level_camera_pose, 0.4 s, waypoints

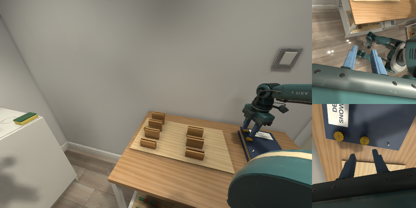R 453 397 435, 0 100 0, 4 0 -100, 40. L -359 150 135, 52 83 22, 71 -27 -65, 32. Base. Head -28 30. Camera 1282, 0 50 87, 100 0 0
R613599359500600500504500400040 L410537284552583522571473435032 B500500500 E500500

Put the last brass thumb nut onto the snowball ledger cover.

R589598364500600500559500419040 L410538284
